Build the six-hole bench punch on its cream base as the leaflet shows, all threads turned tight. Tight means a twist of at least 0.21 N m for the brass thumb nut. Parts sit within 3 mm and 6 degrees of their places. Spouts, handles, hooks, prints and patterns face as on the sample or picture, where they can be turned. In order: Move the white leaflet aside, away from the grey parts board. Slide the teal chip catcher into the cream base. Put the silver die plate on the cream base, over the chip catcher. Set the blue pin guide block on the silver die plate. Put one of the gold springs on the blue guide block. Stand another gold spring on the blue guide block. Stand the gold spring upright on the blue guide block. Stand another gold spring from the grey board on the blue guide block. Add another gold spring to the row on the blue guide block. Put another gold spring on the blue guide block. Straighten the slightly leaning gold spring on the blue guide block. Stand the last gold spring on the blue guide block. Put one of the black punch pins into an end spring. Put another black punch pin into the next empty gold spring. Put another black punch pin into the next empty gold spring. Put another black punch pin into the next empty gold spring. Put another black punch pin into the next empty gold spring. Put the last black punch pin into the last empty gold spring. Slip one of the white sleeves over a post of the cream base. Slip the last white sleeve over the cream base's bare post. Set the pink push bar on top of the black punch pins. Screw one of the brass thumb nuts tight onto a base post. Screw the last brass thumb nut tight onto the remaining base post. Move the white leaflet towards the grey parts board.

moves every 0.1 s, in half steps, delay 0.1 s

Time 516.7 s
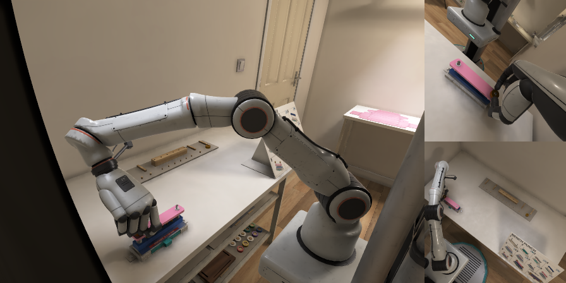C524 R456631381500600501586500449012t521543654i525588657m509564589r486561579l469560572e525544393

Rt502497501i499507500m500499508l500498504
Ri499504500m499501510r500498510l501497508
R503498500m499500509r500498507l500499505
Rt501500500i500499500m500499507r500500505l500500504
Rm500498505r500500503l501500502
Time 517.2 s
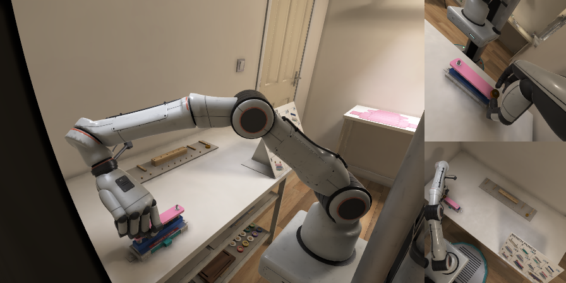C524 R455631381500600500586500449020t523539655i524596657m509563598r486558587l469557579e525544393

R503498500500492500500i500499500m500500503r500500503l501500502
R503498500500480500500m500500502l501500502
R503498500500466500500r500499502l500500502
R504498501500452500500
R503498500500440500500l500499501
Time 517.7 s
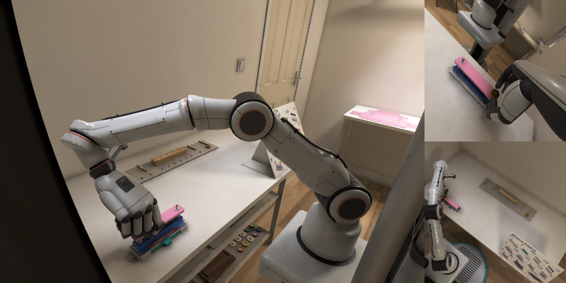C524 R455631381500600500592500462019t524539655i524595657m509562605r486557593l469557583e524545391

R503498500502428501500l501499501
R504498498503426500500
R506498499503434500500
R504500501503446500500
R503498500503460500500
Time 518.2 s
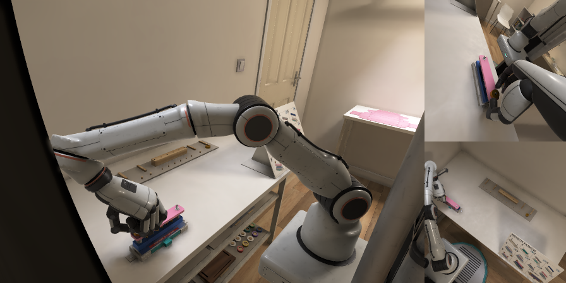C524 R456631381499600499599501517019t524539655i524595657m509562605r486557594l470556584e525544383

R503498500501474498500
hold
R503498500502498501500
hold
hold
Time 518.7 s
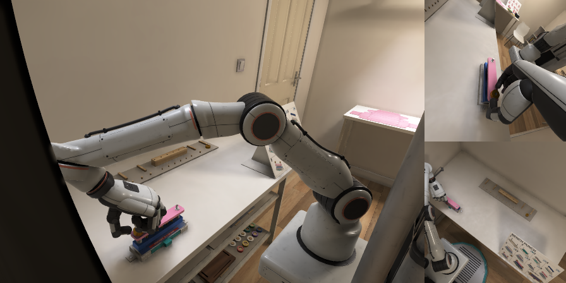C524 R456631381500600500591501542019t524539655i524595657m509562605r486557594l470556584e527542380

hold
Rt501505500i501495500
hold
Rt500504500i500495500
Rt500502500i500495500
Ri501495500
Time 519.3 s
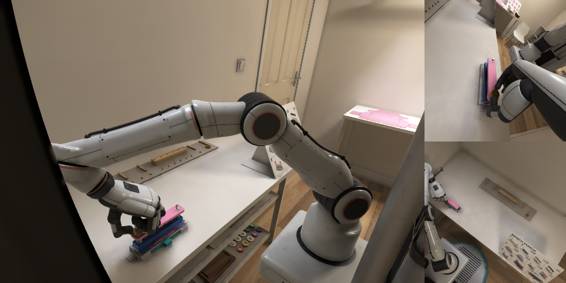C524 R456631381499600500591501542012t525543655i525591657m509562605r486557594l470556584e527542380

Rt500502500i500498500
Rt500500499i501497498
Rt500507496i501491495m500500497r500501497l500500497
Rt501513494i502485492m500500495r500500496l501500496
Rt502514494i503485493r500500496l501501496
Rt502515494i503484493m500500495r500500496l501501496
Rm500500496r500500496l501501496
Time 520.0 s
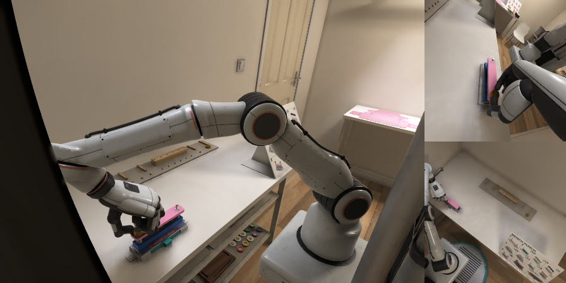C524 R456631381499600500591501542009t524545654i525587656m509562601r486557590l470556581e527542380

R502498501t501514495i502485494m500500496r500501496
Rt502515493i503484492m500500496r500501496l500501497
Rm500500496r500501496l500501497
R502502501i503484492m500500496r499501496l500501497
R502504501500506500500m500501496r499501497l500501497
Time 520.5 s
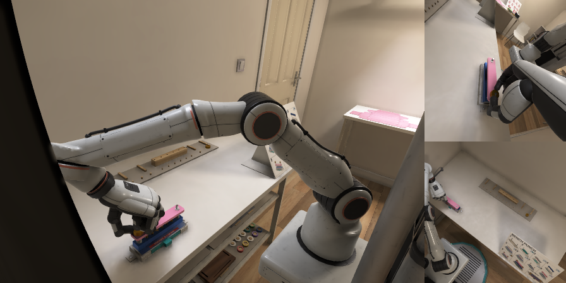C524 R456631381499600500591501542009t525545654i525587657m509562594r486558584l470558575e528542380

R503504500501520498500
R503504500500530497500m500502498r500502498l500501499
R501502498498534499500
R501502498500536500500
R501502498500538500500m500500499r499502499
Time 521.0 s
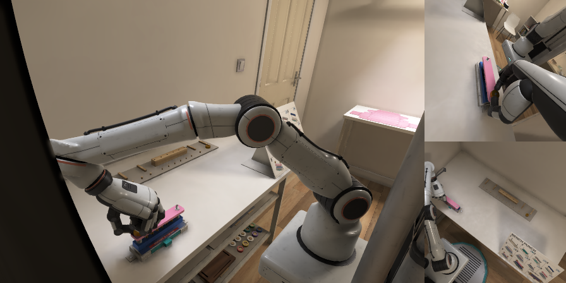C524 R456631381500600500597500525010t522545654i525587656m509564590r486560580l469559572e525545382

R501502498500538500500
R501502498497536500500
R501502498497528500500
Rt507516494
R502502497500506500500
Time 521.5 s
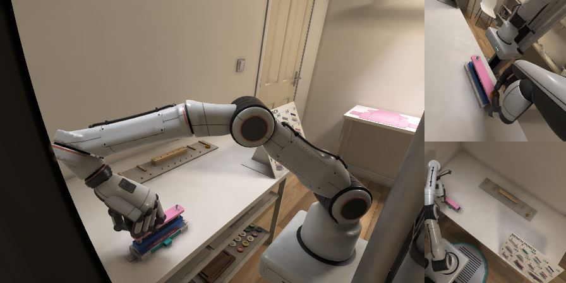C524 R456631381500600500600500496010t520545654i526587656m509564589r485561580l469559572e523546386

hold
hold
R501502498500516500500
R500502497500530500500t508516494i502485493
R500502497497534500500
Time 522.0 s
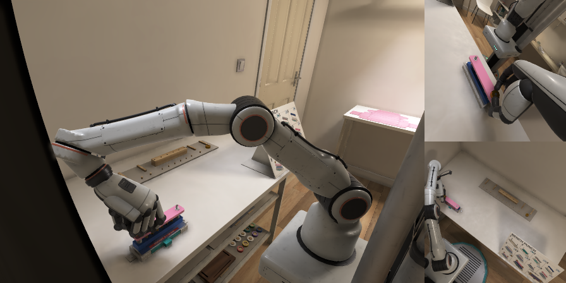C524 R456631381500600501599500489009t520545654i526587657m509564589r485561580l469559572e523546387

R501502498497532500500
R500502497500522500500
R500502497500510500500t509516494
hold
hold
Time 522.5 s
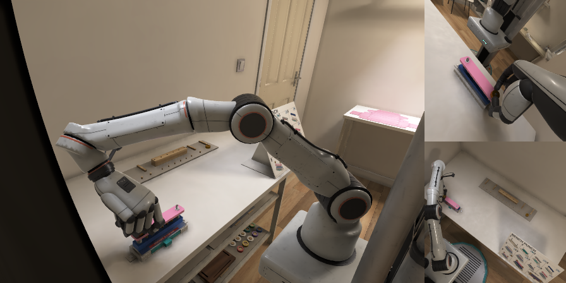C524 R456631381500600501595500469009t520545654i525587657m509564589r485561580l469559572e524546390

R500504497500514500500
R500504497500526500500
R500504497497530500500
R500504497497530500500t510516494
R500504497500520500500
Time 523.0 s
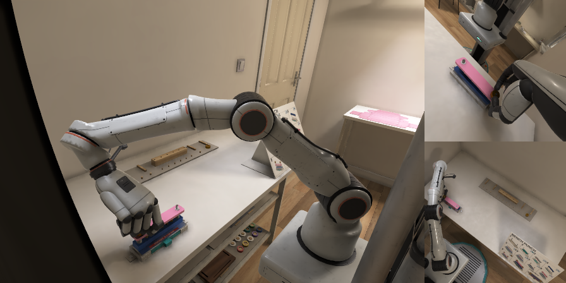C524 R456631382500600501590500457010t521545654i525587657m509564589r485561580l469559572e524545392

hold
hold
R498502496497504500500t507512495i502488494
R498500496t502504499i500496499
R498498496t500499500i500501500
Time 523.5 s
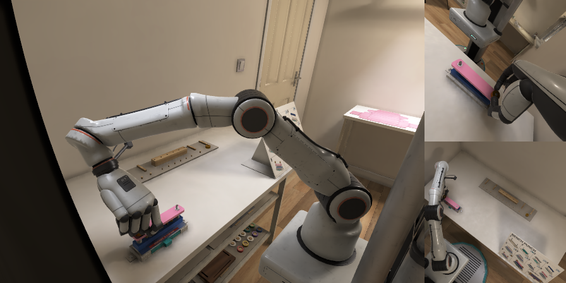C524 R456631382500600501587501450010t522544654i525587657m509564589r485561580l469559572e525544393

Rt499498500
R501500498t499497500i500502500
R503500500t499497500i500503500
Rt500494500i499507500m500499503r500499502l500499502
Ri498508499m500499508r500500505l500499504
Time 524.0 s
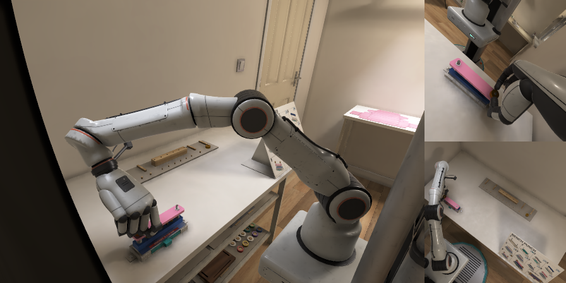C524 R456631381500600500586500449014t523542654i525589657m509564589r485561580l469559572e525544393

Rt501497500i499505499m500497510r500497508l500498504
Rm500498510r500499504l501498508
Rm500500508r501496506l501498506
Rm500501506r500498507l501500504
Rr500499506l501500502
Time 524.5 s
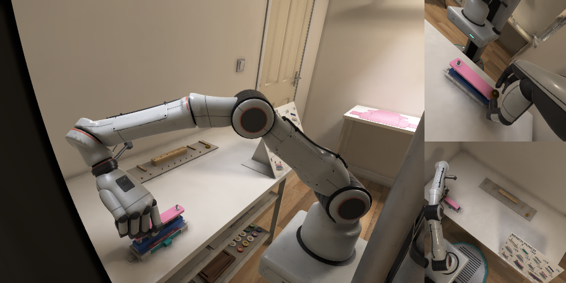C524 R456631381500600500586500449020t523537654i524596656m509561602r486558587l469556581e525544393

Rr500500503l501500502
hold
Rr500500501l500499502
hold
R503496500
R503488500
R502476501l501500500
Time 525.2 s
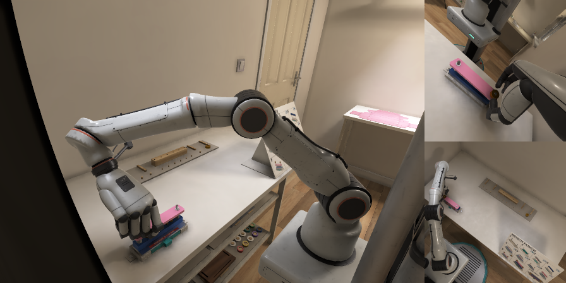C524 R456631381500600500586500449021t523537654i524596656m509562605r486557594l469555585e525544393

R503460505
R508452516500496500500
R515464545500488500500
R523486577501482498500
R528500596501478498500
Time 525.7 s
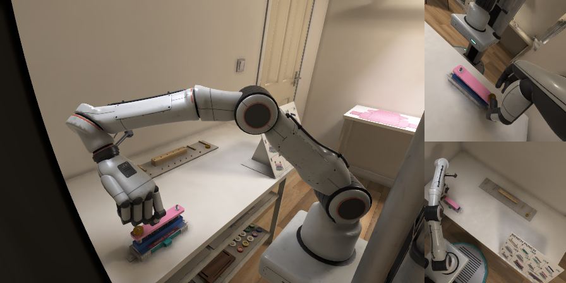C524 R457622385499600500588500452021t523537654i524596656m509562605r486557594l470555585e527541394

R531508603501476498500
R533512607501474498500
R533512607501474498500
R533510607503474500500
R533510607503474500500
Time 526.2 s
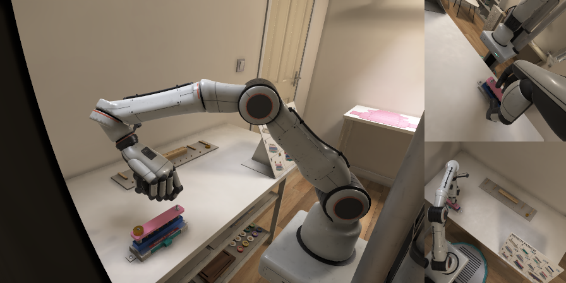C524 R464624413499600499596500473021t523537654i524596656m509562605r486557594l470555585e531538402

R533512607504474498500
R533512607504474498500
R533510607501474498500
R532510604501476498500
R531512606503476500500
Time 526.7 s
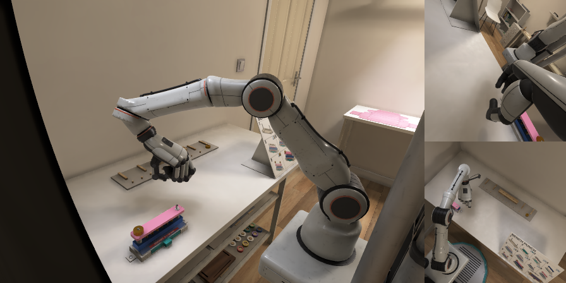C524 R472627441499600499600500497021t523537654i524596656m509562605r486557594l470555585e535536410

R531512606503474500500
R533510607503474500500
R532510604503474500500
R531510606503474500500
R531510609503474500500
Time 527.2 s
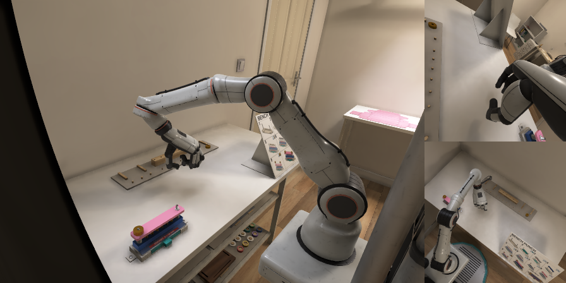C524 R479630469500600499598500520021t523537654i524596656m509562605r486557594l470555585e538535418

R533510607504474501500
R533512607504474501500
R531510606503476500500
R529510605502476501500
R531510606502474501500
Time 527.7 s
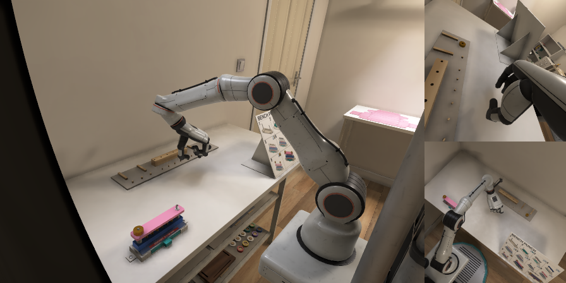C524 R487633498500600499591500542021t523537654i524596656m509562605r486557594l470555585e542536427

R531510606503474502500
R529510605504474501500
R529510605504474501500
R531512606504474501500
R531512606503476502500
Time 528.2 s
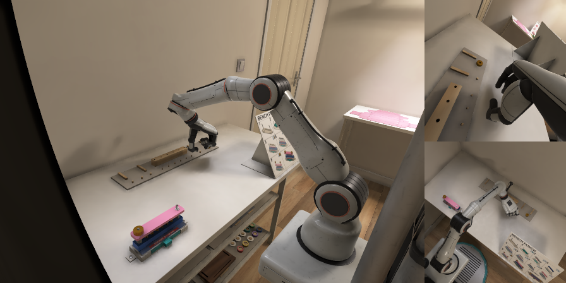C524 R495636527500600499578500563021t523537654i524596656m509562605r486557594l470555585e546540437

R528510601502476501500
R527508595502478501500
R526508584504480501500
R519506566504484501500
R512504546503488502500
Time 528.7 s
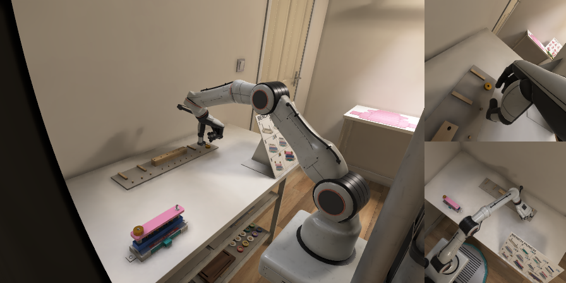C524 R502639553501600499563501578021t523537654i524596656m509562605r486557594l470555585e549547448

R509502530503492502500
hold
hold
R501498498
hold
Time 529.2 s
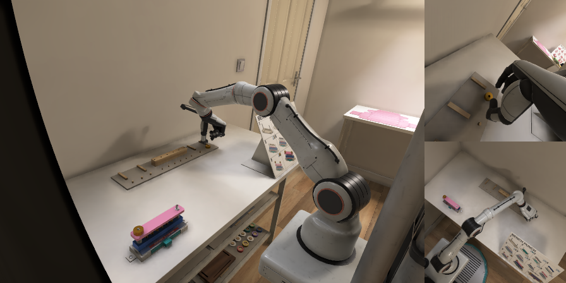C524 R504640560500600500558500582021t523537654i524596656m509562605r486557594l470555585e550549451

hold
hold
hold
R500498497
hold
R500498497
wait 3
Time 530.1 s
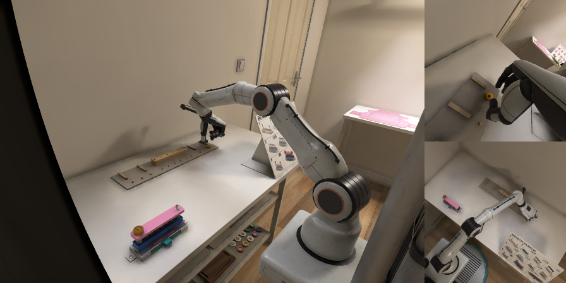C524 R504640560500600500558500581021t523537654i524596656m509562605r486557594l470555585e550549451

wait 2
R500508500t501501500i500499500
R497518500t501503499i500497499m500500498r500501497l500500498
R498528499t501501500i500499500m499500500r500500499l500500499
R498532499t500499501m500500501r500500501l500500501
R501530498r500500502l500500501
R501522498r500500501
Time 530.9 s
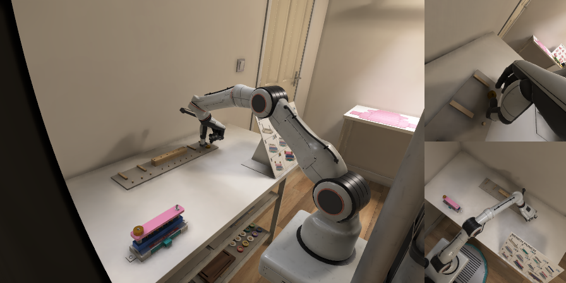C524 R503645560500600500558500581018t524539654i524595656m509562605r486557593l470555584e549551452

R501508498
hold
hold
Rt500504500i500498501
Rt500506500i500496501
Ri500495500
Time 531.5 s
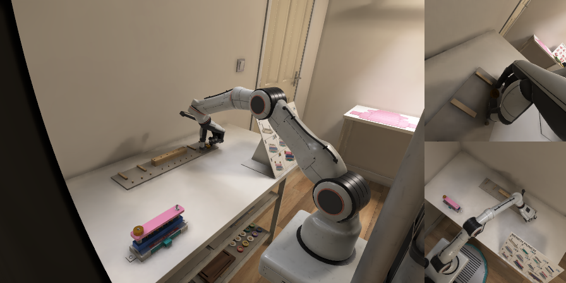C524 R503649560500600500558500581019t524538655i524595656m509562606r486557594l469555585e549552452

Ri500495500
Ri500495500
Rt500501500i500495500
Rt500498499i500499499
Rt501501498i501498498m500500498r500500498l501500499
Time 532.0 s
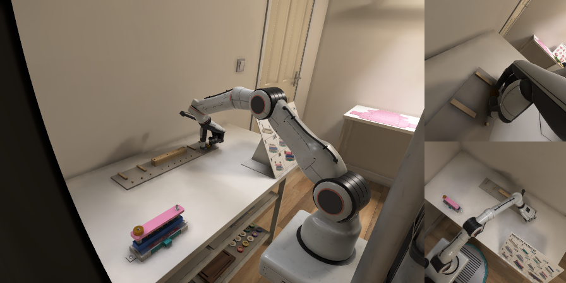C524 R503648560500600500558500581011t524543655i525589657m509562606r486557594l469555585e549552452

Rt501505497i501495497m500499495r500500496l501501496
Rt501507498i501494498r500500496
Rm500500495r500500496l501501496
Rt501507498i501493498m500500495r500500496l501501497
Rr500500496l501501497
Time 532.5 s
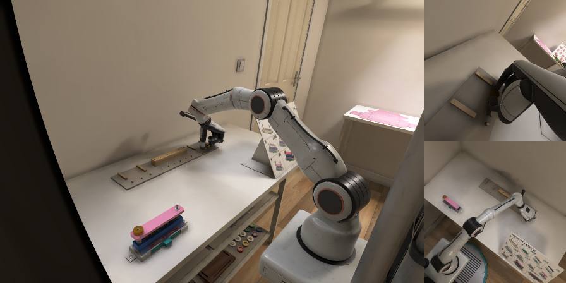C524 R503649560500600500558500581009t525544654i525588656m509561600r486557590l470556580e549552452

Rm500500496r500501496l500501497
Rt500507498m500500496r500501496l500501497
R501496498
R501488498m500500496r499501496l500501497
R501478498
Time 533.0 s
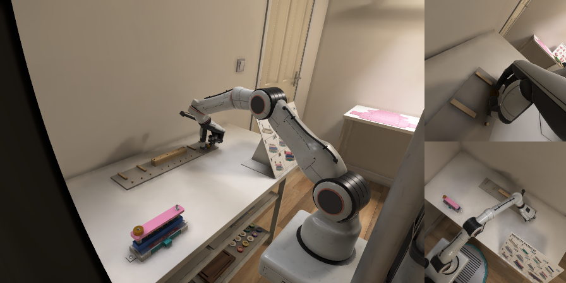C524 R503648560500600500558500581009t524544654i525587656m509561593r486558584l470558576e549552452

R499462492500498500500i501493497m500501497r499501497l500501497
R498450480500494500500
R493446454500488500500m500502499r500502499
R490452431500482500500
R487454413500476500500
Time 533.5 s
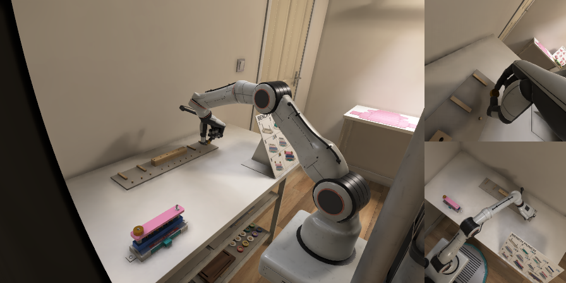C524 R502639555500600500554500584010t524544654i525587656m509562590r486559580l469559572e551544447

R486458405500474500500m500501499r499502499
R484460401498472499500
R484462401498472499500
R486464402497472500500
R485468399497472500500
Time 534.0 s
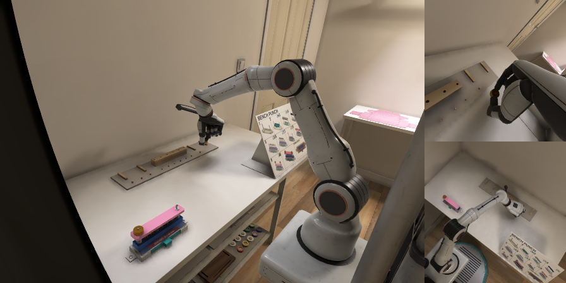C524 R498628531500600501532499595011t524544654i525587656m509564589r485561579l469559572e560525428

R485470399497472500500
R484472398497472500500
R484474398497472500500
R484478398497472500500
R484482398497470500500
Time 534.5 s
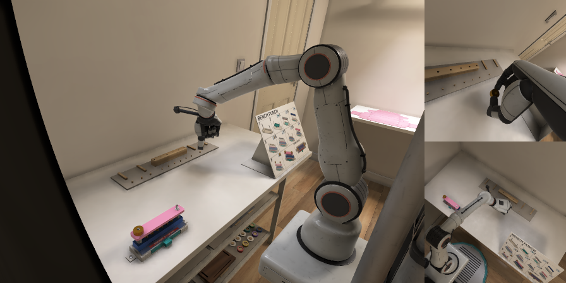C524 R494621503500600501506499600011t524544654i525587656m509564589r485561579l469559572e572515411

R483484395497470500500
R483488395497470500500
R484492398497470500500
R482496400497472500500
R482498397496472499500
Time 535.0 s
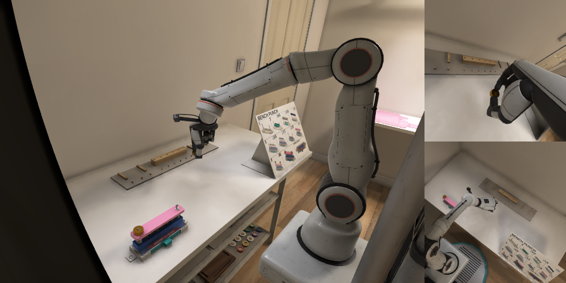C524 R489617475500600502478498598011t524544654i525587656m509564589r485561579l469559572e584510398

R482502397496470499500
R482504397497470500500
R484508398497470500500
R484512398497470500500
R482514400496470499500
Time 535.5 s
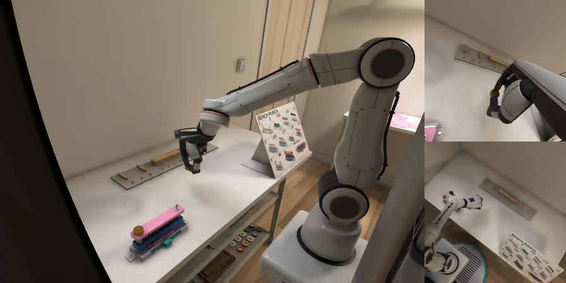C524 R485618447500600502452498588011t524544654i525587656m509564589r485561579l469559572e594509393

R481516401496472499500
R482518404496472502500
R485518409496474502500
R488514424497478500500
R489512440497482500500
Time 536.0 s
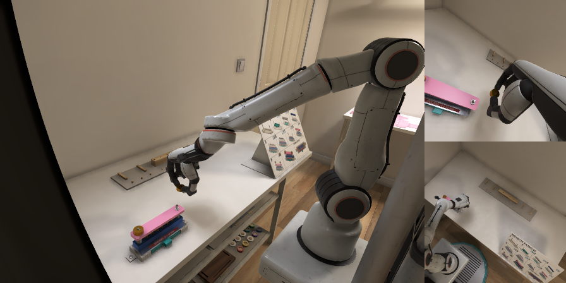C524 R480623421500600502431499573011t524544654i525587656m509564589r485561579l469559572e597509392

R489508459496488499500
R494506475496492499500
R497502488
hold
hold
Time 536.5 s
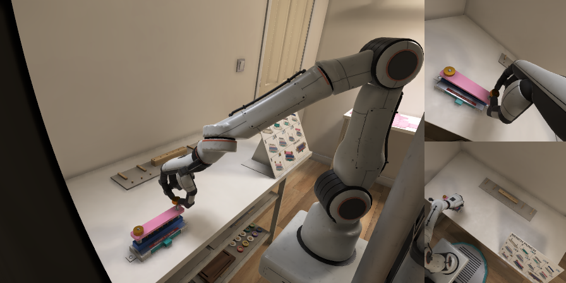C524 R479626410500600501424500565011t524544654i525587656m509564589r485561579l469559572e596509392

hold
hold
hold
R502498504
hold
hold
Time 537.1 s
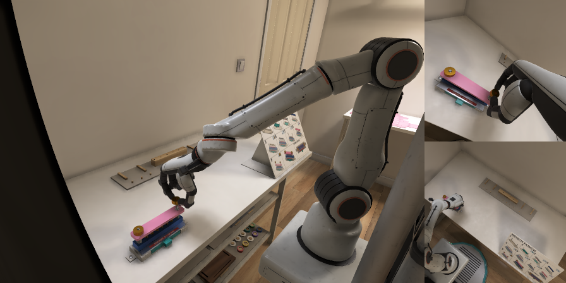C524 R478626410500600500424500565011t524544654i525587656m509564589r485561579l469559572e596509392

hold
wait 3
R503504500
R505508497
R507512495502500501500
R507510498
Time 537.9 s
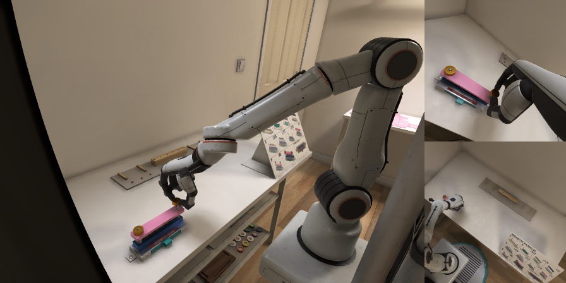C524 R479627410500600500424500565011t524544654i525587656m509564589r485561579l469559572e596509392

R504510501
R502508501
hold
hold
hold
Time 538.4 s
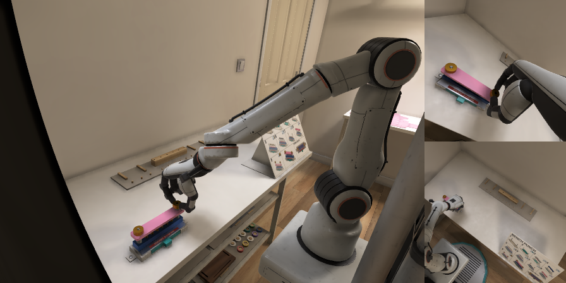C524 R479629410500600501424499565011t524544654i525587656m509564589r485561579l469559572e595509392

R502500501t502510497i502490496
R502504501t502510496i502489495
R502506501t502511496
R502506501499502502500i502489495
R501502498499514502500
R501498498500530500500
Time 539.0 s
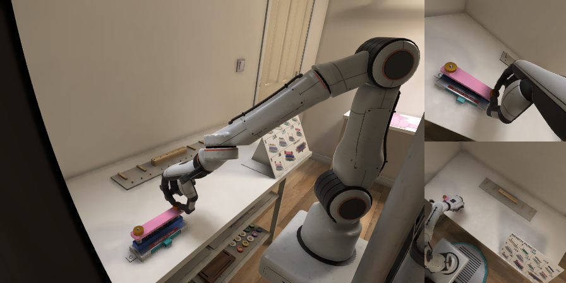C524 R479631410499600500425499567010t525544654i525587656m509564589r485561579l469559572e594509392

R501500498500548500500
R501500498500560500500
R501500498500570500500
R501500498501572498500
R500500497500572497500
